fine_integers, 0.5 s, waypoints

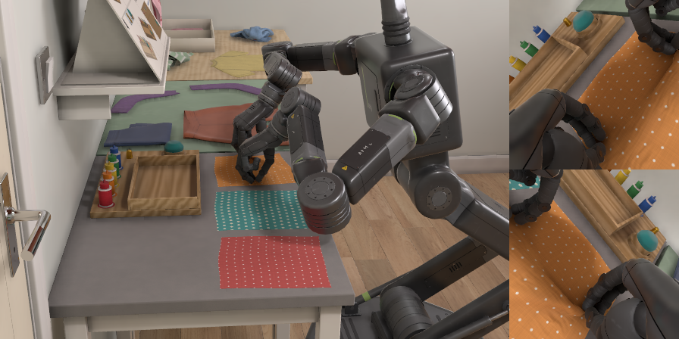R 408 -108 793, 1 1 -100, 94 34 1, 0, tips 17 48 119, 23 57 124, 5 55 122, -10 40 59, -21 40 54. L 409 59 793, 1 0 -100, -94 34 -1, 1, tips 16 -42 121, 23 -59 124, 6 -58 123, -10 -40 63, -21 -39 58. Base. Camera 580 1683 1478, -9 -92 -38, -99 10 0
40803,-10782,79293,18048,25699,125,0,1666,4849,11865,2294,5706,12351,546,5514,12198,-976,4000,5909,-2109,4009,5362,40870,5879,79319,-17963,25721,-102,104,1613,-4238,12137,2298,-5859,12396,607,-5824,12346,-957,-3991,6347,-2076,-3943,5758,0,0,0

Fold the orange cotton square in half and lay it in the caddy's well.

40680,-10908,78986,18074,25714,0,0,1897,6669,11014,2035,4210,11887,496,4501,11772,-1067,4282,5710,-2119,4098,5133,40797,5946,79062,-17971,25731,12,0,1545,-4061,12413,2375,-5335,12529,599,-5489,12526,-965,-4062,6541,-2065,-3927,6004,-13,1,2
